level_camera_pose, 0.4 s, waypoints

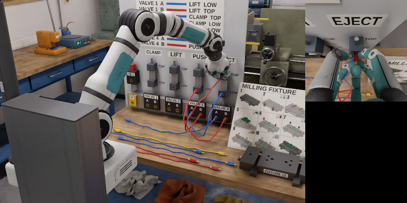R 301 513 1558, 29 78 55, 22 50 -84, 22, tips 0 -22 146, 21 -7 147, 4 13 148, 12 -17 93, -11 1 147. Base. Camera 799, -1 38 93, 100 3 0
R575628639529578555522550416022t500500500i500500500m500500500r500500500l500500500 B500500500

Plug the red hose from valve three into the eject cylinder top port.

R574629638530578556523551417005m494486492r500500501l514502493
